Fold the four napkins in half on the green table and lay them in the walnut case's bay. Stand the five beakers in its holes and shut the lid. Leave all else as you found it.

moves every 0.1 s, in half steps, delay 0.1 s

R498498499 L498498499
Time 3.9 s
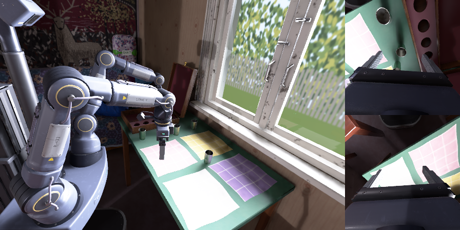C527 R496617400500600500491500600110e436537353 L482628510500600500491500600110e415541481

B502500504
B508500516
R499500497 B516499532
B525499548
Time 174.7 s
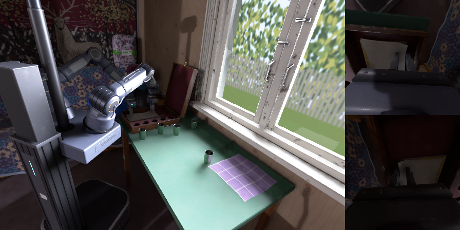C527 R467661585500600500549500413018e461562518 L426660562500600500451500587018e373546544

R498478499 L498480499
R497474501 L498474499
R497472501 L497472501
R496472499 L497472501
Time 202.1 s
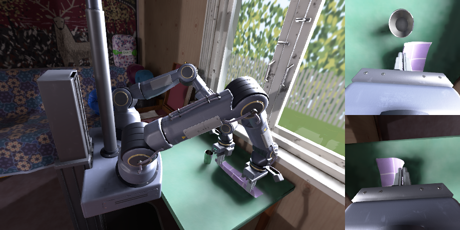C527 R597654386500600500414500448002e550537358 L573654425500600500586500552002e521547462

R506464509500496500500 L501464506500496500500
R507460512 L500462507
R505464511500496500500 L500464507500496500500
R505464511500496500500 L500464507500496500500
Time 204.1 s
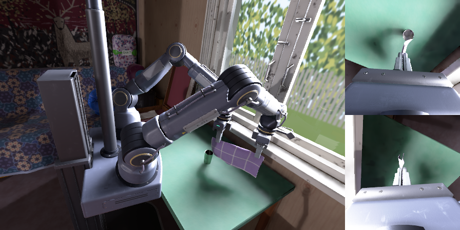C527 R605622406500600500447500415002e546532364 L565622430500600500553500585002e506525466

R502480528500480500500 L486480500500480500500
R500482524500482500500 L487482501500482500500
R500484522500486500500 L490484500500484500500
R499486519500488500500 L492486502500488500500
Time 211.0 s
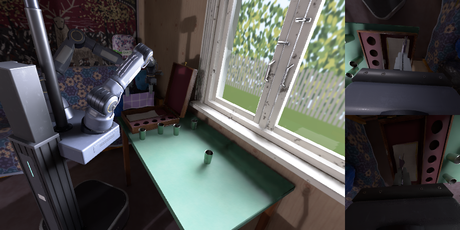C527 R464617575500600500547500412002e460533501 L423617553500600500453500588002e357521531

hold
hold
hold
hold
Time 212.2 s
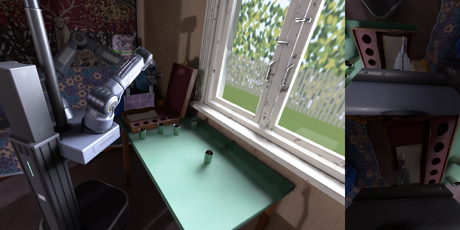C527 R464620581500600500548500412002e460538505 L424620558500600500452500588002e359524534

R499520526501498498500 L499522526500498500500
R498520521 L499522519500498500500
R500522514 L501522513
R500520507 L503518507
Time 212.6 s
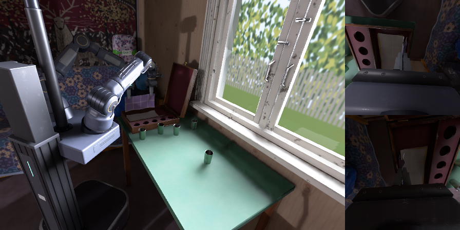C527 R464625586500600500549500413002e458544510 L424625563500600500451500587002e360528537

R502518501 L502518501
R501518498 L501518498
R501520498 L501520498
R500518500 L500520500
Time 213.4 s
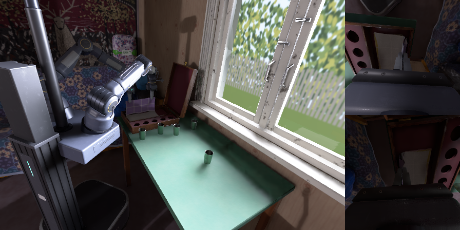C527 R465634587500600500549500413002e458550513 L425634564500600500451500587002e363532539

R503512492 L502514494
R504512491 L502512489
R505510486 L505510486
R506510485 L506510485
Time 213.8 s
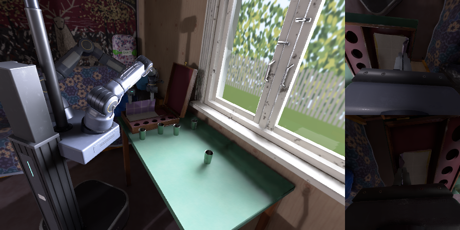C527 R466637586500600500549500413002e459550513 L425637563500600500451500587002e365534539

R506512485 L507512483
R507514483 L507516483
R507516483 L507518483
R507518483 L507518483
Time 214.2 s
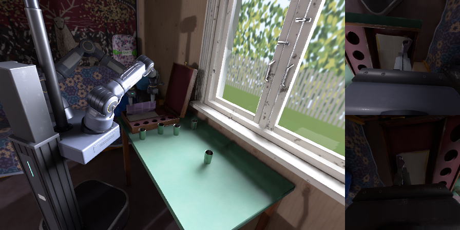C527 R468640583500600500549500413002e461550511 L427640560500600500451500587002e367535538

R508520481 L508518481
R508520481 L510520482
R509520480 L509522480
R509520480 L508522481
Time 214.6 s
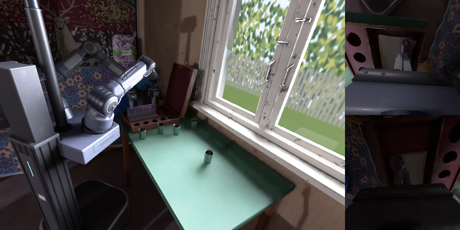C527 R470644580500600500549500413002e463550510 L429644557500600500451500587002e370537538

R509520480 L509520480
R508520481 L509520480
R509518480 L509518480
R510518478 L509518480
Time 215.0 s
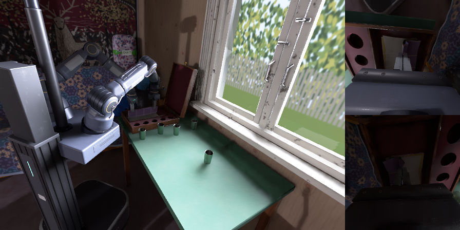C527 R472649576500600500549500413002e465550508 L432649553500600500451500587002e373539537

R510518478 L510518478
R509518477 L510518478
R511518474 L510520475
R511518474 L511520474
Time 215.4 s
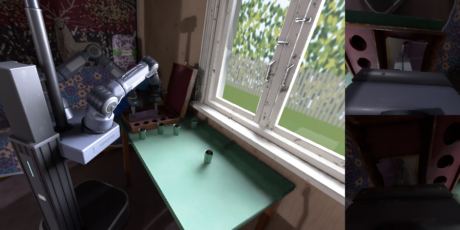C527 R475653571500600500549500413002e468550507 L434653548500600500451500587002e377541535

R513518475 L513520475
R511518476 L511518476
R511516476 L511516476
R509512480 L509512480
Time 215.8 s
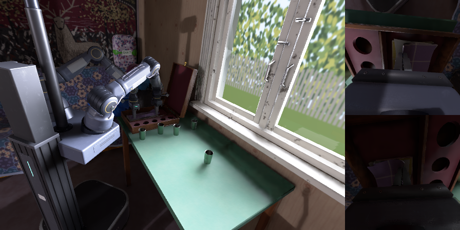C527 R477657566500600500549500413002e470550505 L437657543500600500451500587002e381544533

R507510483 L507512483
R503508488 L503508488
R501504491 L501504491
L499500494
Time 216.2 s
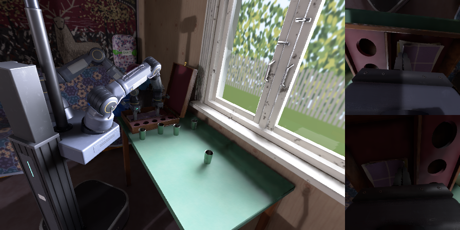C527 R479660563500600500549500413002e472550503 L439660541500600500451500587002e384545531

hold
R498498499
hold
R498498499500498500516 L498498499500500500516
hold
R498498499500500500500
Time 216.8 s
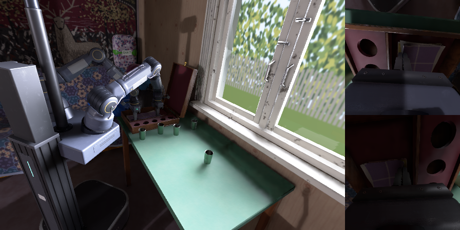C527 R479660563500600500549500413002e472550503 L439660540500600500451500587002e384545531

hold
hold
hold
hold
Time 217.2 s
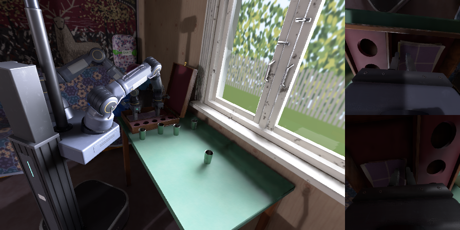C527 R479660563500600500549500413018e472550503 L439660540500600500451500587018e384545531

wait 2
R498494499 L498494499
R497488498 L498488499
R497478498 L498480499
R497472498 L498474499
R499468497 L499470497
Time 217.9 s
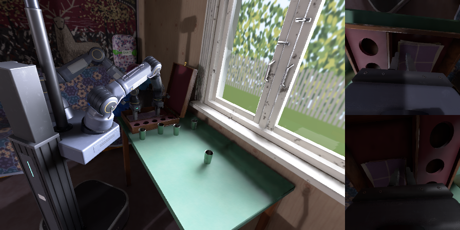C527 R479658563500600500549500413018e472549503 L439658540500600500451500587018e383544531

R499470497 L499470497
R498476499 L498476499
R498484499 L498484499
R497490501 L497492498
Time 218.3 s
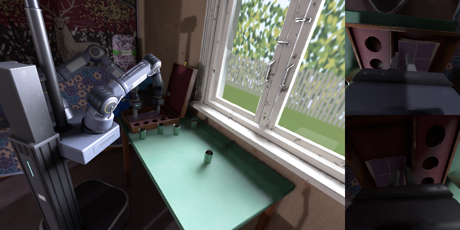C527 R480652563500600500549500413018e472545500 L439652540500600500451500587018e381540530

hold
hold
hold
R498492496500502500500 L498494499
R499484494500506500504 L498490499500500500505
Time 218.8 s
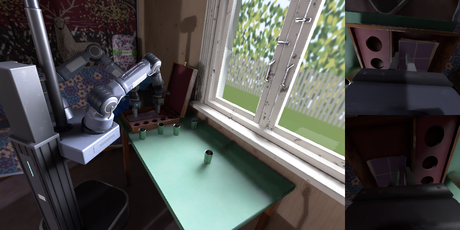C527 R480651563500600500549500413018e472545500 L439651540500600500451500587018e381540530

R500472493500510500500 L498484499
R501464491500514500508 L497480498500502500509
R502458487500518500500 L498476496
R503458485500520500508 L499474494500502500505
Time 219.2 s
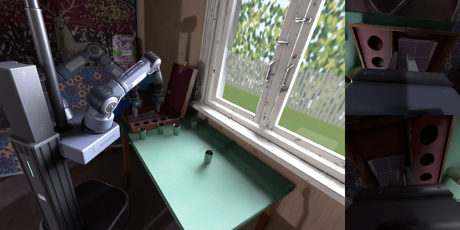C527 R480647562500600500543500410022e472542498 L439649540500600500451500587027e380539530

R506462485500522500500 L499472494
R507470483500522500503 L498472496500502500505
R509480480500522500500 L498474496
R510486475500524500504 L499476494500504500503
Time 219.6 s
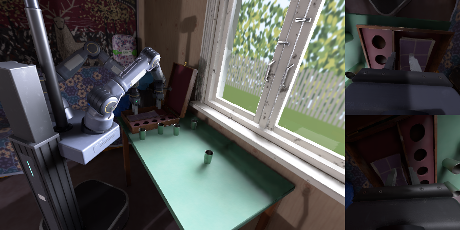C527 R481639559500600500529500404033e471536494 L439643539500600500452500588037e379536529

R514488469500526500500 L499480494
R519488462500528500505 L499484494500504500503
R524490454498532499500 L497490493
R528490449498534499504 L500494490501504498503
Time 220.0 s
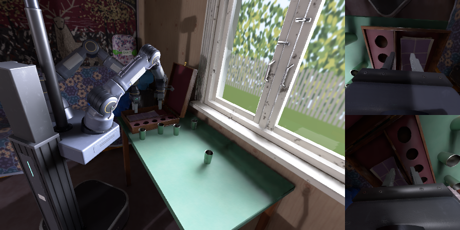C527 R485637553500600500511500401042e471532490 L440639538500600500454500589043e378534528

R531490444500536500500 L502496487501506498500
R535490439500536500505 L504494483500508500500
R534492436500538500500 L506494480500510500500
R537492431500538500504 L509496477500512500505
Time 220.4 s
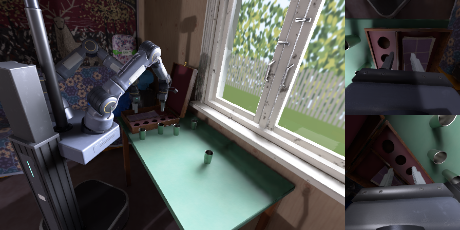C527 R493635540500600500483500401051e472526481 L440638535500600500458500591046e378533526

R540492428500540500500 L509496472500512500500
R541492426500542500503 L509496470500514500503
R540494428498540499500 L510496468500514500500
R540494428498540499503 L511496466500514500500
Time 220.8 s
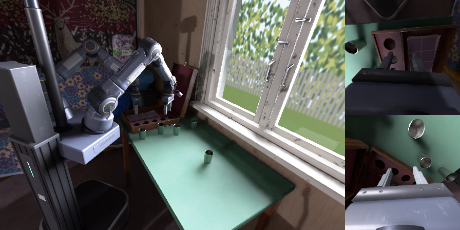C527 R500634527500600500458500409058e473523475 L443638530500600500466500594054e379533525

R541494429500540500500 L512496465498516499500
R540494431500540500500 L512496465498516499504
R539496432500538500500 L512496465500516500500
R537496436500538500503 L515496464501516498500
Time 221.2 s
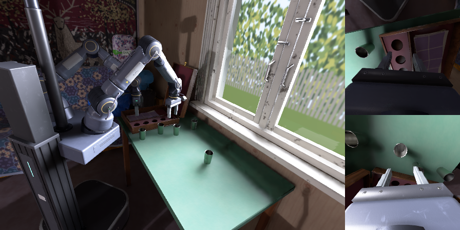C527 R509633513500600500434500425061e474521468 L445637523500600499476500597058e381533523

R535496439500536500500 L514496461501516498500
R532496442498536499500 L514498461500518500504
R530498445498534499500 L513498463500518500500e515512493
R530500445500534500500 L512498465500516500500
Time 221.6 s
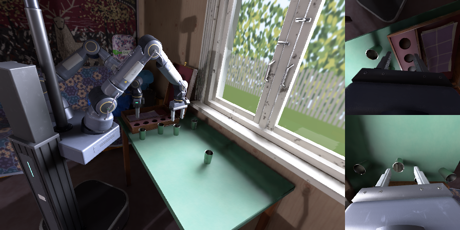C527 R517633501500600500417500445064e475520463 L449637516500600500488500599062e384534519

R531500448501532498500 L513496467500514500500
R532500447501534498500 L512496465500514500500
R533502445500536500500 L511498466500512500500
R534504443500536500500 L510498471500512500503
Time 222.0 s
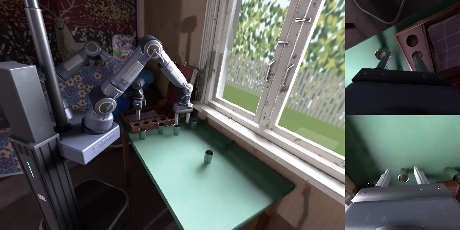C527 R524633490500600500406500466064e476520459 L452637509500600500499500600062e387535517

R537506443500536500500 L508498474500512500500
R537506443498538499500 L507498476498510499500
R534506443498538499500 L506500477498508499500
R534506443500538500500 L507502478500508500503
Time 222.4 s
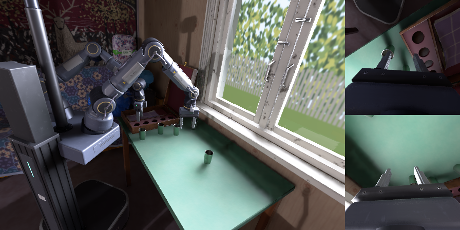C527 R532635478500600500400500492064e479522457 L455637503500600500507500600062e389536515

R537508443500538500500 L507504478500508500500
R536508444500538500500 L509504477501508498500
R534508446500536500500 L506506477501508498500
R533508448501536498500 L506508477500510500500
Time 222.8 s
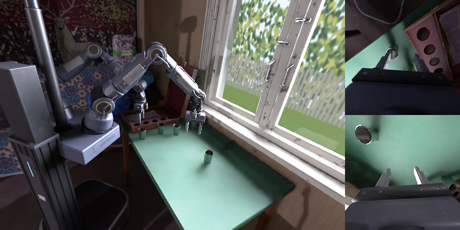C527 R540637467500600500402500520064e483526455 L457637499500600500513500599065e391538513

R533510448501534498500 L505510479500508500500
R532510449500532500500 L506510480500508500500
R530508453500532500500 L505510482500506500500
R528508456498530499500 L504512483500506500500
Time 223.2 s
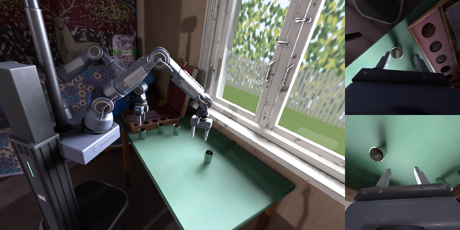C527 R548639456500600500410500543064e487531453 L458640495500600500519500598065e393540510

R527506458498528499500 L504510483500506500500
R524506461500526500500 L504508483500506500500
R514504476500516500500
hold
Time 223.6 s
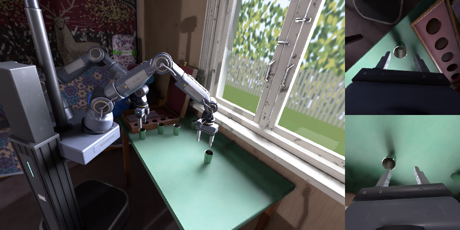C527 R554641448500600500421500561064e491536451 L460642492499600500523500597065e395542509

L497498501
hold
hold
hold
R507500486501510498500 L499502494501502498500
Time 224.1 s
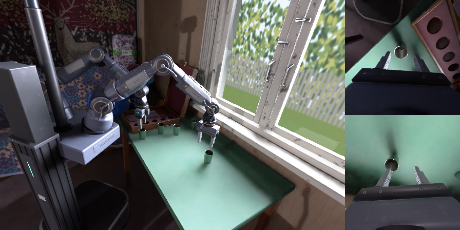C527 R555641447500600500422500563064e491536451 L460642491499600500524500597065e396542509

R515504474501518498500 L501504491
R517506468500520500500 L501504491500502500500
R515504474500516500500 L501502496
R512502479500514500500
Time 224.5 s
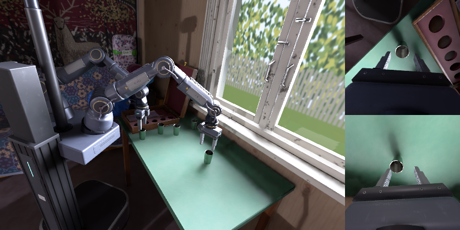C527 R558643443500600500429500570064e493539449 L461643490500600500525500597065e396543508

R509502484500512500500
R506500487500508500500
R504500491
R499500494500502500500
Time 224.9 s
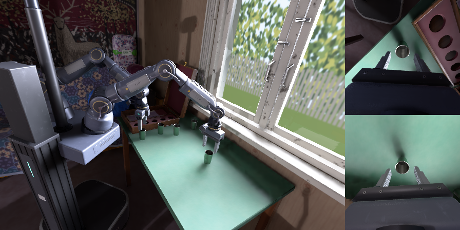C527 R560643439500600500435500576064e494542448 L461643490500600500525500597065e396543508

hold
hold
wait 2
R497500501 L497502498
R497504501 L497506498500502500497
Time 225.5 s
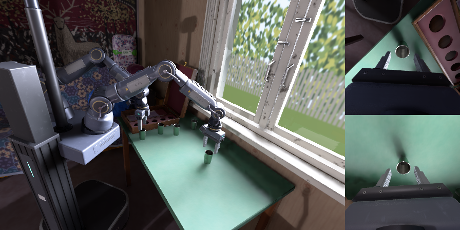C527 R560644439500600500436500576064e495542448 L461643490500600500525500597065e396543508

R497512501 L497514501
R498518499500500500497 L497518501
R500524500501500498497 L497524501
R499524502 L498526499
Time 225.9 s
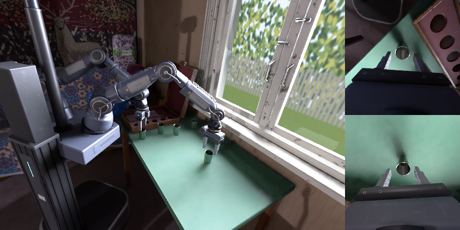C527 R560646439499600500435500576064e496544448 L460646490499600500526500597062e397544508

R497526501 L498528499
R497526501 L498528499
R499524502 L498524499
R499522502 L498520499
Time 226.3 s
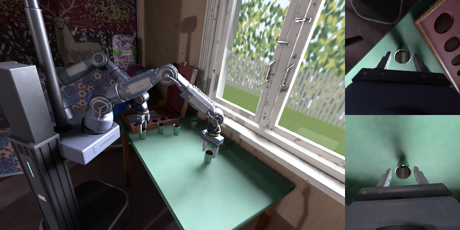C527 R561652439500600500435500576061e497547448 L461652490499600500526500597062e399548507

R498514499 L498514499
R498508499 L498510499
hold
hold
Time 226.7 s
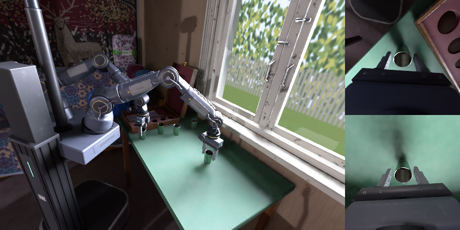C527 R561656440500600501435500576061e498550448 L461656490499600500526500597062e400550507

R498498499500500500496 L497498501498500499496
hold
hold
R496498499500500500496
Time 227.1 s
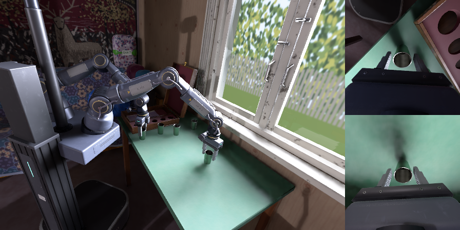C527 R561656440500600500435500576057e498550448 L461656490500600499526501597062e400550508

hold
R498498499498500499496 L498498499501500498496
hold
R498498499500500500496 L497498498500500500496
